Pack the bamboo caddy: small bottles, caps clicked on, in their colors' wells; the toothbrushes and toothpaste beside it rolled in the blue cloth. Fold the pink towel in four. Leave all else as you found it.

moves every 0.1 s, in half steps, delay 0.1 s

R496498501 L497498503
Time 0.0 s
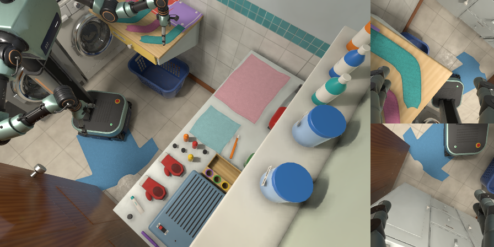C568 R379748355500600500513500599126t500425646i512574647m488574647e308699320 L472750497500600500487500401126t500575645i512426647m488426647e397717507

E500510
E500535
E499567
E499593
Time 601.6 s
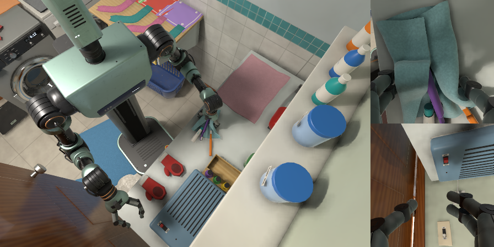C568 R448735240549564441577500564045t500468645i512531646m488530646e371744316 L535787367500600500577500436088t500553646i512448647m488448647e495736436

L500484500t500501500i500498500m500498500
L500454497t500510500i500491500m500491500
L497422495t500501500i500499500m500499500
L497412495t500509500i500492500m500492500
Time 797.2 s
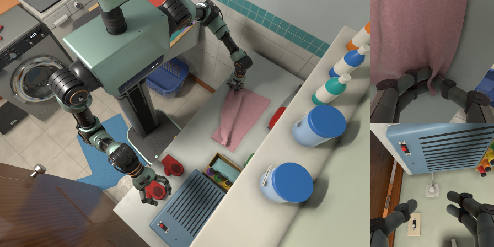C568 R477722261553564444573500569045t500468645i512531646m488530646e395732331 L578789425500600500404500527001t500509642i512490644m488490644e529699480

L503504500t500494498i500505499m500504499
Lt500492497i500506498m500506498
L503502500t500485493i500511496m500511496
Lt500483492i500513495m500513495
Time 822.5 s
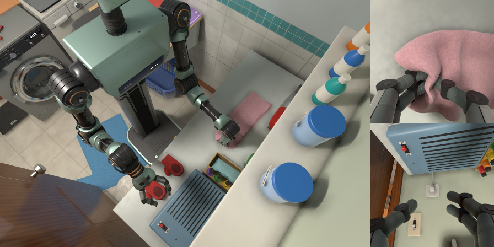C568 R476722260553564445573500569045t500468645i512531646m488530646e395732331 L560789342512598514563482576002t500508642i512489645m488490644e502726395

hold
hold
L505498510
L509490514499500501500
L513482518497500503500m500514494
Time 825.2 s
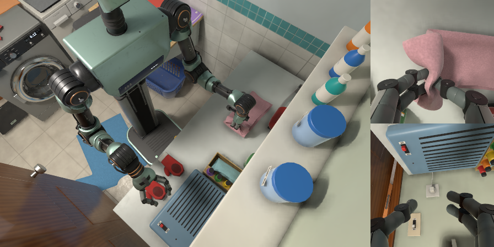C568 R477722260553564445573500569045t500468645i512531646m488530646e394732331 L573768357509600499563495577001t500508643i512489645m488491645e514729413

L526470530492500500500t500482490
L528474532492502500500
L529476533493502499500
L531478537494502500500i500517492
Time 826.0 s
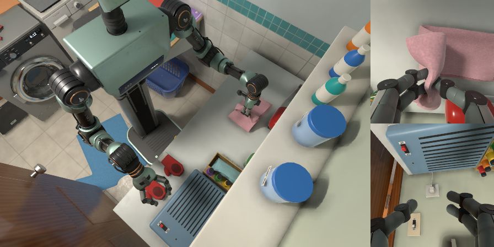C568 R477722260553564445572500569045t500468645i512531646m488530646e394732331 L586759371508599489566503575001t500508643i512489646m488491645e530723434

L529498536499504504500
L529506533500504506500
L531514532500504506500
L529522530500502506500
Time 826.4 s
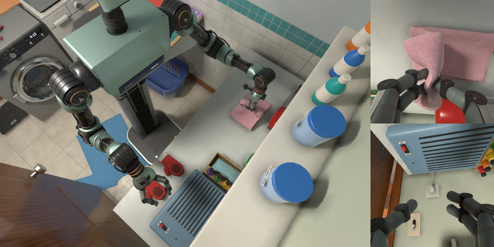C568 R477722261553564444572500569045t500468645i512531646m488530646e394732331 L593760379504599488568506573001t500507643i512489646m488491645e537717442

L526526530500502506500
L523528528502502504500
L519528524502502504500
L513524518500502503500
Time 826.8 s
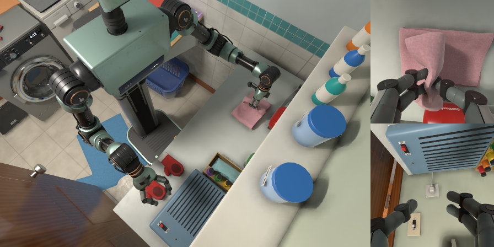C568 R477722261553564444573500569045t500468645i512531646m488530646e394732331 L599767385499599489568509573001t500507643i512489646m488491645e540715444

L509518514500502503500
L504508507
hold
hold
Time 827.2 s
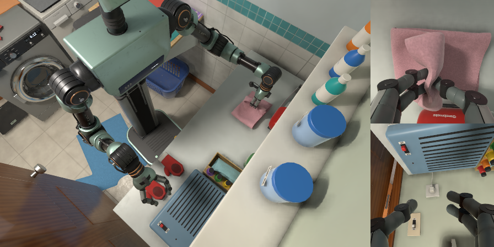C568 R477722261553564444573500569045t500468645i512531646m488530646e394732331 L601770387497599489569510572001t500507643i512489646m488491645e541714443

hold
hold
hold
hold
L496498499
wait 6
L504502507
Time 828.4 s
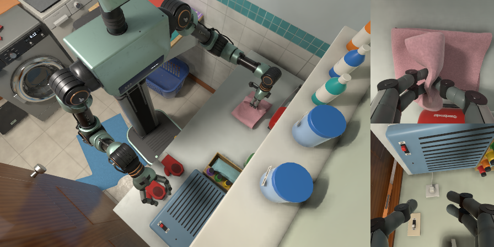C568 R477722261553564444573500569045t500468645i512531646m488530646e395732331 L601770387497599489569510572001t500507643i512489646m488491645e540714443

L510508512501500501500
L515512517
L517516519501500501500
L519520521503500503500
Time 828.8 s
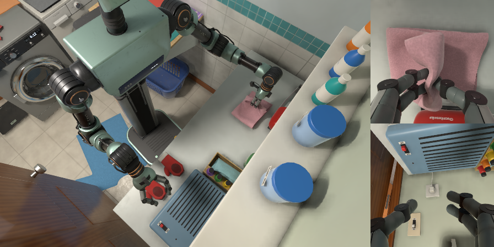C568 R477722261553564444573500569045t500468645i512531646m488530646e395732331 L603772389496599489569510572001t500507643i512489646m488491645e541714443

L519522521
L518522522501500501500
L519522521501502501500
L516520518
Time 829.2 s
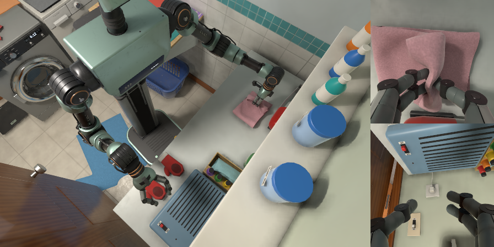C568 R477722261553564444573500569045t500468645i512531646m488530646e394732331 L608777393494599491568511572001t500507643i512489646m488491645e543713440

L512520514501500501500
L509514511
L506510508
L502504504501500499500
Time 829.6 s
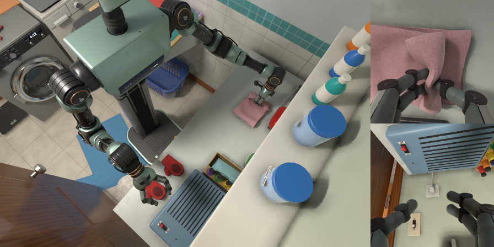C568 R477722261553564444573500569045t500468645i512531646m488530646e394732331 L611782397493599492569511572001t500507643i512489646m488491645e545712437

L499500501
hold
hold
hold
L499498501501500499500
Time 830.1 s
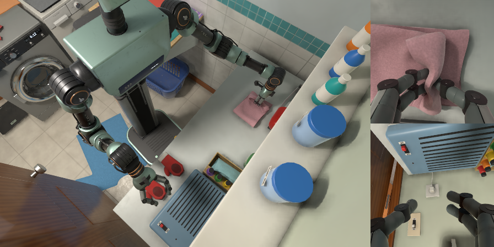C568 R477722261553564444573500569045t500468645i512531646m488530646e394732331 L612783397493599492569510572001t500507643i512489646m488491645e545711437

L499496501503500497500t500484491i500515493m500513494
L499496501504500496500t500489495i500512496m500510497
L499496501504500496500t500491496i500510496m500508497
L500496500504500496500t500495498i500507497m500505498
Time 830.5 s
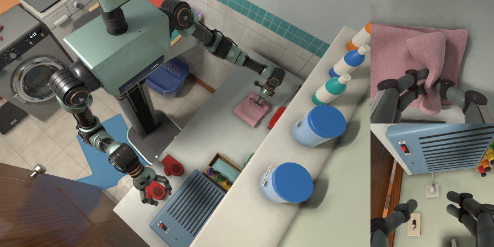C568 R477722261553564444573500569045t500468645i512531646m488530646e394732331 L612783397495600494569507572001t500508643i512488646m488490645e545712437

L500496500504500496500t500503501i500500499m500498500
L499496501506500494500t500510502i500494500m500492501
L499496501507500496500i500495501m500493501
L499496501507500496500t500514502i500490501m500489501
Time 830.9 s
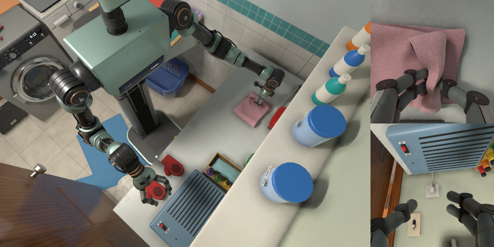C568 R477722261553564444573500569045t500468645i512531646m488530646e394732331 L612782397499600498569502573010t500514645i512486646m488486646e544713437

L499496501506500494500t500506501i500495501m500495501
L497498500506500494500t500507500i500493500m500493500
L499498501506500494500t500503500i500497500m500497500
L499496501507500493500t500506500i500494500m500494500
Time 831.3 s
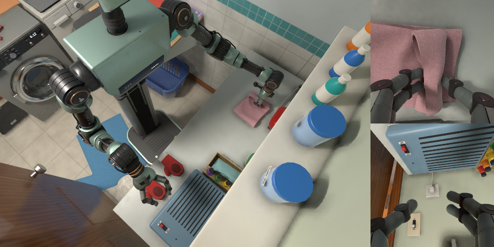C568 R477722261553564444573500569045t500468645i512531646m488530646e395732331 L613782397503600502569496573027t500523646i512478647m488479647e543714436

L497494503508500491500t500503500i500497500m500497500
L497494503510500493500t500506500i500493500m500493500
L499496501510500493500t500503500i500497500m500497500
L497496500508500491500t500507500i500493500m500493500
